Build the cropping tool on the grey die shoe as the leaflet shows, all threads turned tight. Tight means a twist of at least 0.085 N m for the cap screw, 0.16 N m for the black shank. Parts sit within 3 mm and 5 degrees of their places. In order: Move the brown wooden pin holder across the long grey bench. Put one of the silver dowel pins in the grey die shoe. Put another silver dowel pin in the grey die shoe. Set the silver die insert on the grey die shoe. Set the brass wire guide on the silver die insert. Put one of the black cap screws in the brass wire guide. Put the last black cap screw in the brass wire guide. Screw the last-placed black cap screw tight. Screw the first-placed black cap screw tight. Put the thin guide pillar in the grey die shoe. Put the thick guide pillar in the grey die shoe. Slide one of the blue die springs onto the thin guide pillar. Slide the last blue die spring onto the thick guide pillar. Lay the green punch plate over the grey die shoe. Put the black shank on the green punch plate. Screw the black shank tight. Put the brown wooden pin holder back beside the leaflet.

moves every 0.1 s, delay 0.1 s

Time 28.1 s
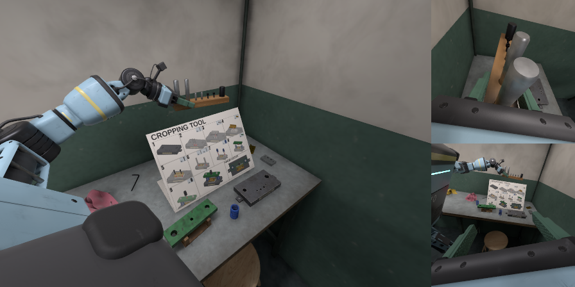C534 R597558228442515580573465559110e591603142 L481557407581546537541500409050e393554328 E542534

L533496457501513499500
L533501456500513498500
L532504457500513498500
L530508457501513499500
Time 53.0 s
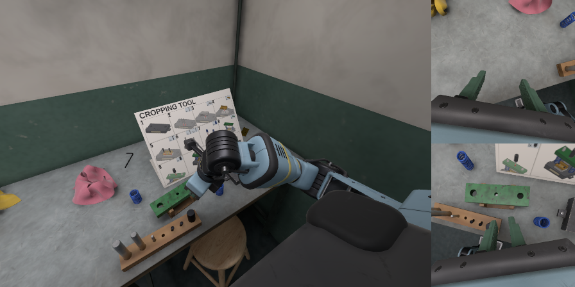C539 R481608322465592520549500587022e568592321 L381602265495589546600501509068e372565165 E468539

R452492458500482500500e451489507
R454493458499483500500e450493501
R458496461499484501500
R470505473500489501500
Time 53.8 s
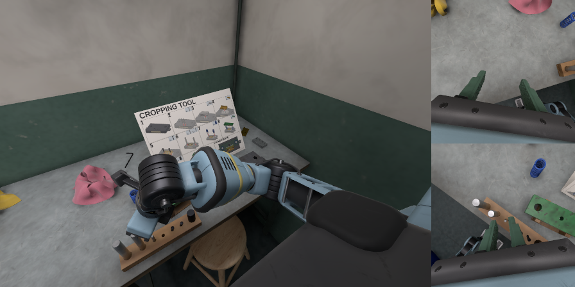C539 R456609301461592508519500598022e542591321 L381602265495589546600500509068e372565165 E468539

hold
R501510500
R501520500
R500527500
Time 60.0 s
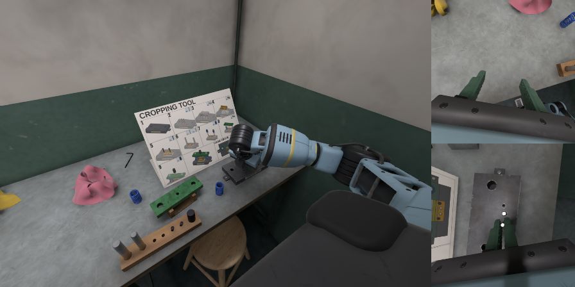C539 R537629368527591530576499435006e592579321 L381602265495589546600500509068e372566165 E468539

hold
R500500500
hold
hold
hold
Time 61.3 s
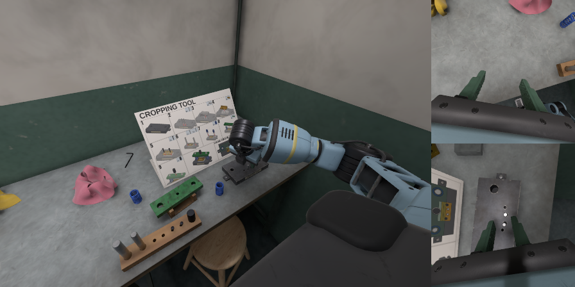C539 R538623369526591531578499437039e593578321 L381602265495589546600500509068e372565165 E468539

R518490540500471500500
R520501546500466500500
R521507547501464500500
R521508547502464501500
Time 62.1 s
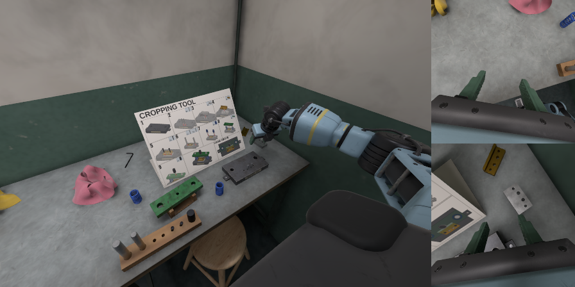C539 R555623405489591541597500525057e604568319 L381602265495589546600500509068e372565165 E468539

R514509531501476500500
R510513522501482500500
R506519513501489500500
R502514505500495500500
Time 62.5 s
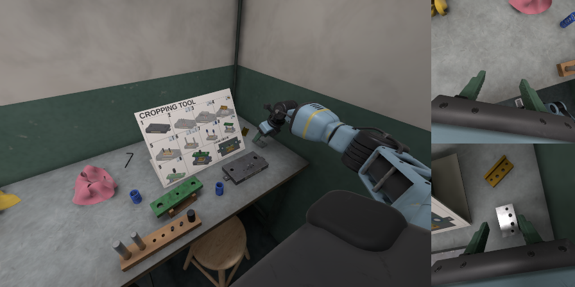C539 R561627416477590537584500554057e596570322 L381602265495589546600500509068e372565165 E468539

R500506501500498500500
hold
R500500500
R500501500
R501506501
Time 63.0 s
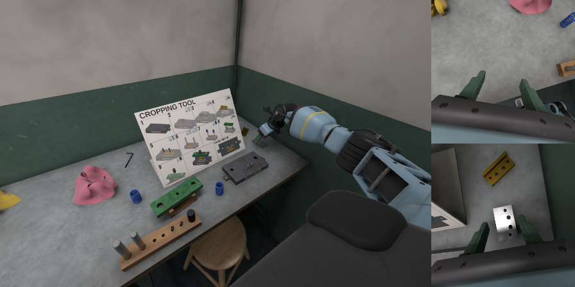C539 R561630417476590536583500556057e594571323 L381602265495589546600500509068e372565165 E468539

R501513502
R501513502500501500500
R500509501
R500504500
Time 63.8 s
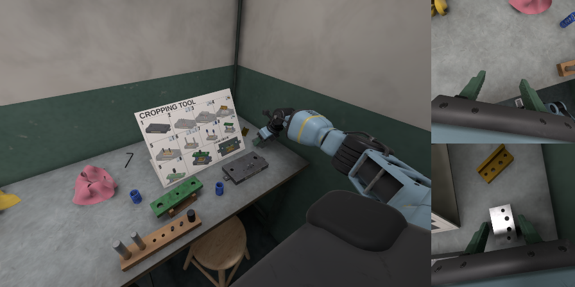C539 R562635418476590536583499555055e592573324 L381602265495589546600500509068e372565165 E468539

R500500500500500500460
R500500500500500500490
R500500500500500500490
R500500500500500500490
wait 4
R499488499500501500500
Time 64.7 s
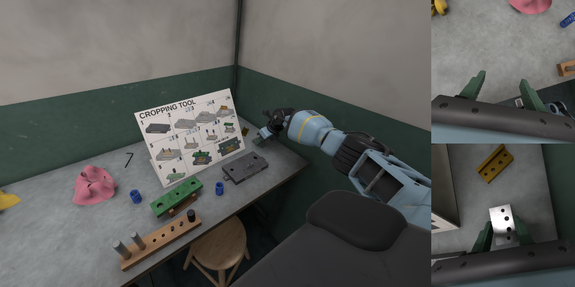C539 R562635418476590536583499555040e592573324 L381602265495589546600500509068e372565165 E468539

R498478497500503500500
R495475490501512500500
R492479480501521500500
R488483475501526500500
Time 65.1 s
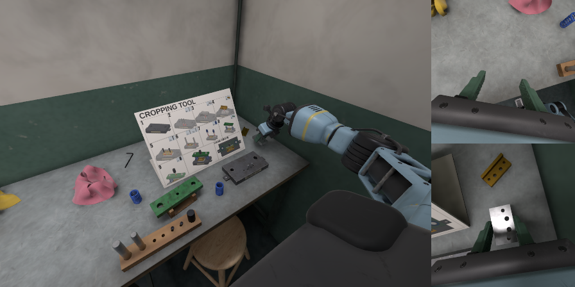C539 R560627414482590539590499545040e596570322 L381602265495589546600500509068e372565164 E468539

R487487473500528500500
R486492471500530500500
R485492469500533501500
R484492466500535501500
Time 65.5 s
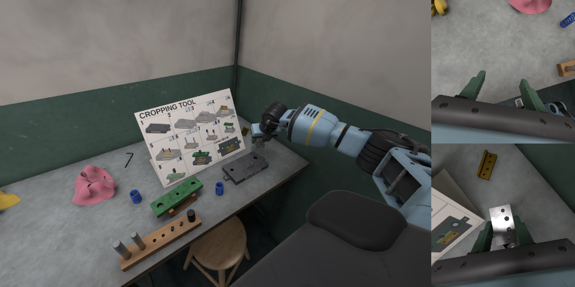C539 R554623402500590544600499503040e603568319 L381602265495589546600500509068e372565164 E468539

R484491465500535500500
R484492465500535500500
R483492464500535500500
R483492464500535499500
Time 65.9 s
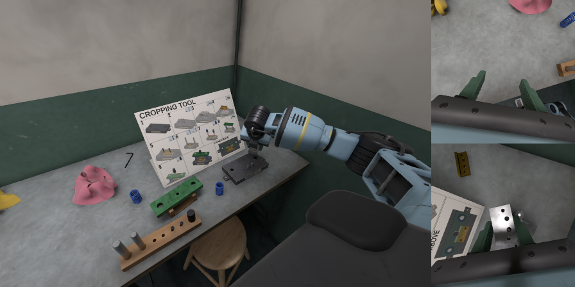C539 R546619385524590537585500447040e596572322 L381602265495589546600500509068e372566165 E468539

R483493464500534499500e473507509
R485497468500530500500e478499509
R489506478500521500500e485496507
R494513488499512500500e491498504
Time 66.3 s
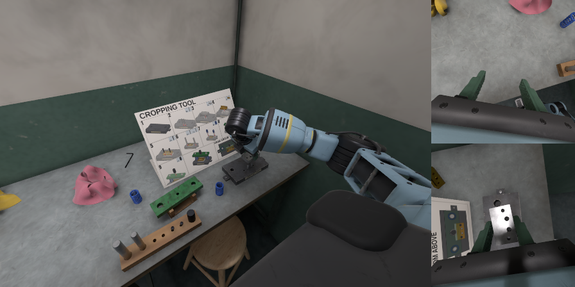C539 R539619372537589525556500417040e587573326 L381603265495589546600500509068e372566165 E468539

R497509495e495499502
hold
R499499499500500500500
hold
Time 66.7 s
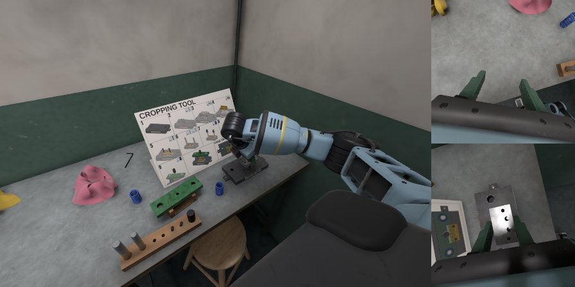C539 R538621371538590522552499415040e586573326 L381603265495589546600500509068e372566165 E468539

R500500500
R501503500
R501505500499501501500
R500505500
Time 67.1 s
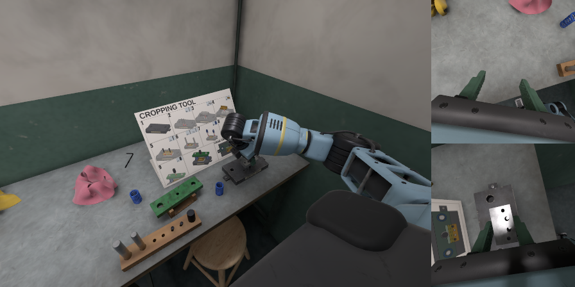C539 R538623371538590522552499414040e586573326 L381603265495589546600500509068e372566165 E468539

R500504500
R500505499
R500505500
R500505500
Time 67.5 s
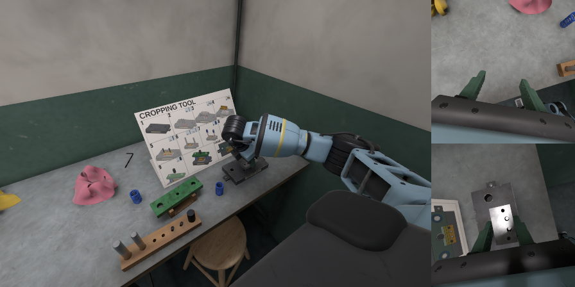C539 R539625371538590521551499414040e586574326 L381603265495589546600500509068e372566165 E468539

R499505500
R499505499
R500505499
R500505500
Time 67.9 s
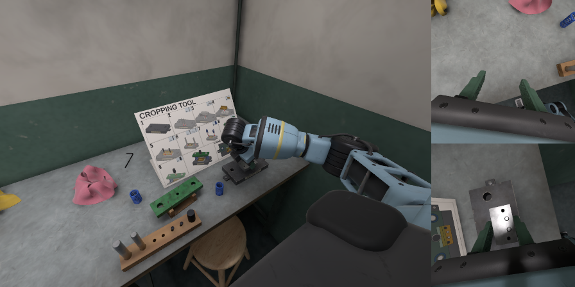C539 R538628371538590521551499414040e586575325 L381603265495589546600500509068e372566165 E468539

R500504500
R500504500
R500505500
R500504500
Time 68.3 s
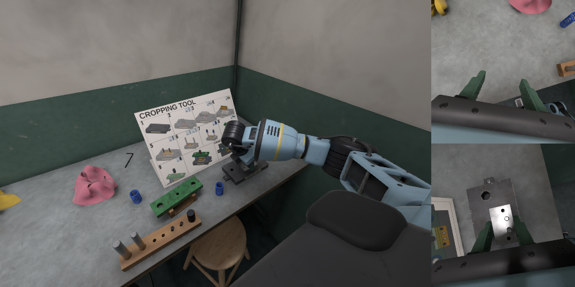C539 R538630371538590521551499414040e586576325 L381603265495589546600500509068e372566165 E468539

R500499500
hold
hold
hold
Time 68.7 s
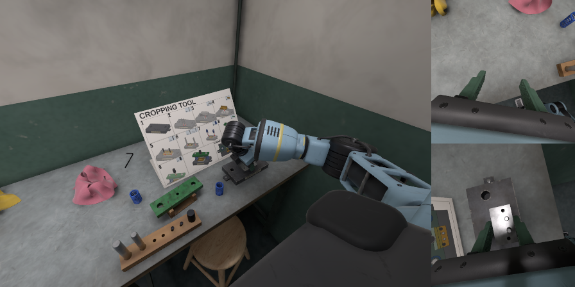C539 R538630371538590521551499414040e586576325 L381603265495589546600500509068e372566165 E468539

hold
hold
R500500500500500500514
hold
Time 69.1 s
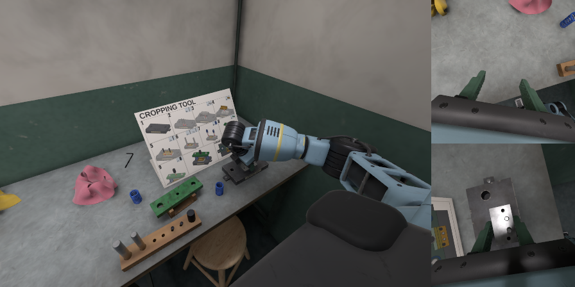C539 R539630371538590521551499414040e586576325 L381603265495589546600500509068e372566165 E468539

hold
hold
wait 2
R500488499
R503475498500498500537
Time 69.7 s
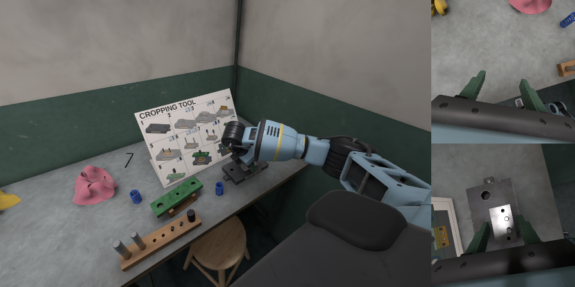C539 R539630371538590521551499414054e586575325 L381603265495589546600500509068e372566165 E468539

R517466493500490500500
R531464486499481500500
R542466481499475501500
R543473479499474501500
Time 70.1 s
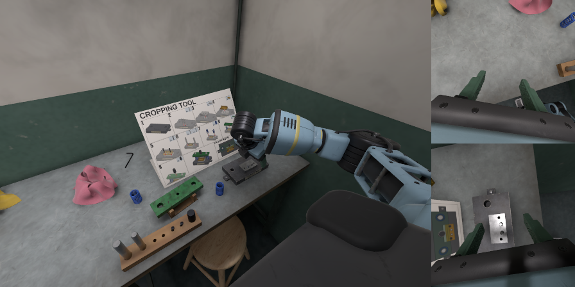C539 R545617368534590527563499423085e597569322 L381603265495589546600500509068e372566165 E468539

R535480482499479500500
R524486487499485500500
R511494494499492500500
hold
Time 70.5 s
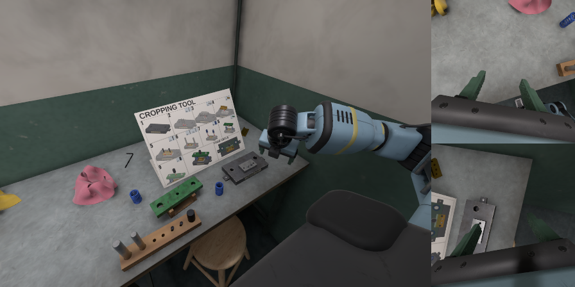C539 R561607360523591535585499447091e618556309 L381603265495588546600500509068e372566165 E468539

R500500500
hold
hold
hold
B499499503
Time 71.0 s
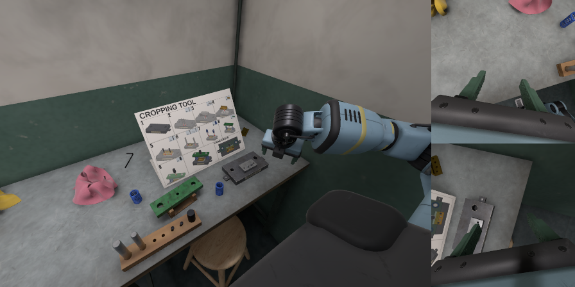C539 R561607359522591535585499448091e618556309 L381603265495589546600500509068e372566165 E468539

B497496510
B494492521
B491487533
B488482543
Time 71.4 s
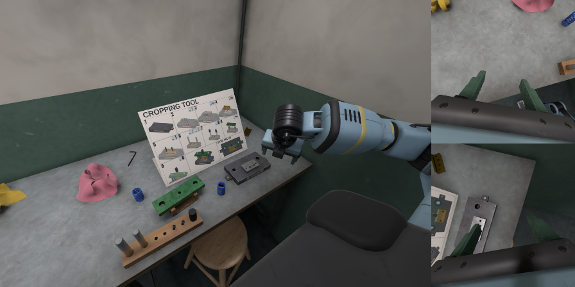C539 R561607359523591535585499448091e619556309 L381603265495589546600500509068e373566165 E468539

B485478552
B483475560
B481473567
B480471572
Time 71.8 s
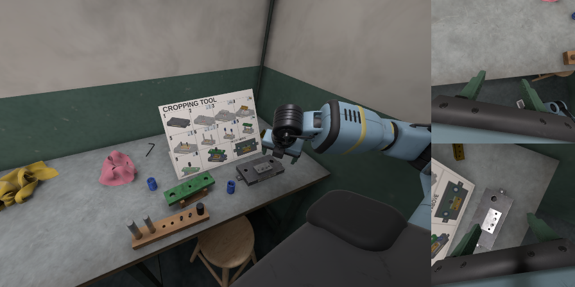C539 R561607359523591535585499448091e619556309 L381603265495589546600500509068e372566165 E468539

B479469576
B479468578
B479468577
B480468576
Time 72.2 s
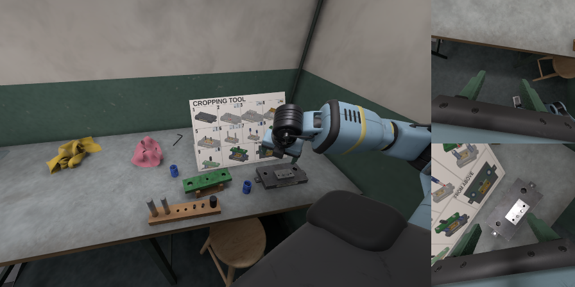C539 R561607359523591535585499448091e618556310 L381603265495588546600500509068e372566165 E468539

B481470573
B482472569
B483475563
B484478554
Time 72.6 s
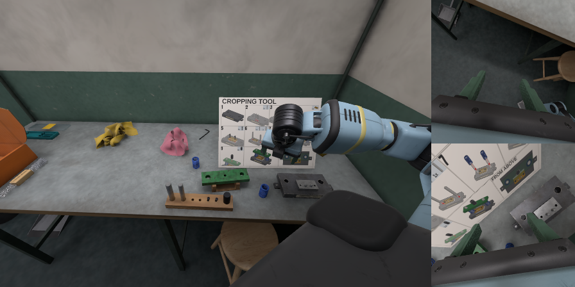C539 R561607359522591535585499448091e617556312 L381603265495588546600500509068e374565161 E468539

B487482546
B490486536
B493490525
B496495513
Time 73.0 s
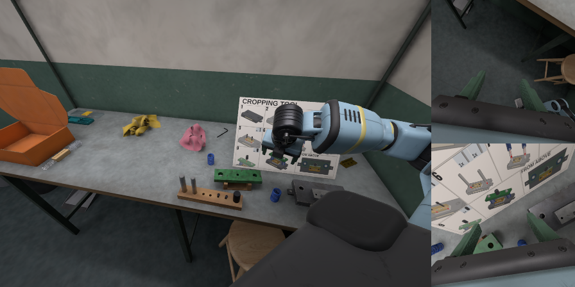C539 R561607359522591535585499448091e618556310 L381602265495588546600500509068e373565164 E468539

hold
hold
hold
hold
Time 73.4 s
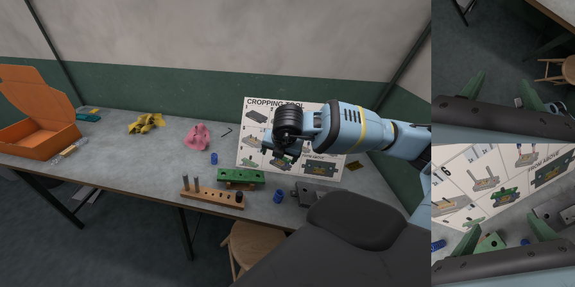C539 R561607359522591535585499448091e618556309 L381603265495588546600500509068e372566165 E468539

hold
R510495503498498500500
R522489507496496501500
R536482511493493502500
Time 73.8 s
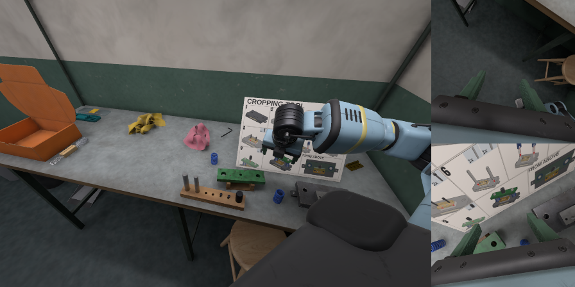C539 R562606360522591534586498449091e619555308 L381603265495589546600500509068e372566165 E468539

R546478514491491502500
R551475515490490502500
R552475515490490502500
R554476515490489501500
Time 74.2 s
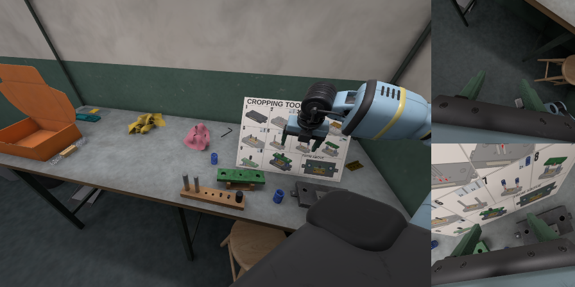C539 R581597365515596525592496460091e628546298 L381603265495588546600500509068e372566165 E468539

R555478513490487500500
R557482511490486499500
R559485509490485498500
R561488507491484497500
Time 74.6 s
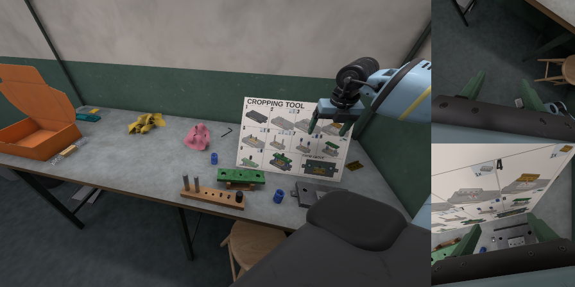C539 R608586370510599512598493481091e631542293 L381603265495589546600500509068e372566165 E468539

R563491505492482495500
R563495503492481494500
R562501502493481495500
R557511502494482496500
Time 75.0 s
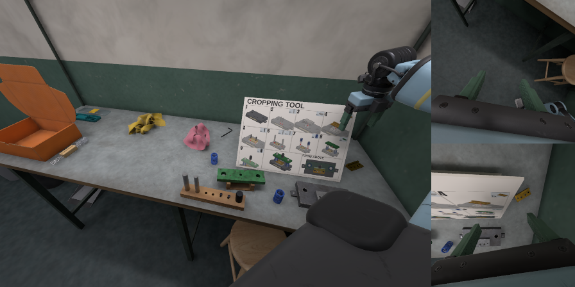C539 R636583371513599502599487510091e630542295 L381603265495589546600500509068e372566165 E468539

R550521502496484497500
R538530503499488499500
R525534503500492502500
R513538502501495503500
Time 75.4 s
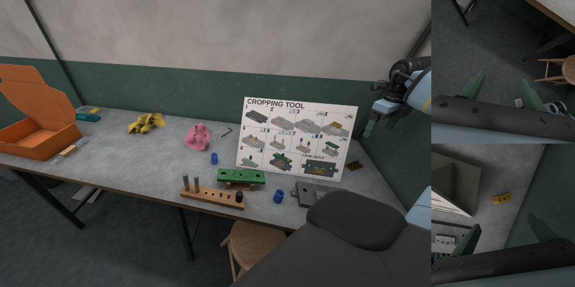C539 R654590371514599501595486529091e629543296 L381603265495589546600500509068e372566165 E468539

R505540502503498504500
R501541501504500505500
R498541501503501507500
R496541502503501507500
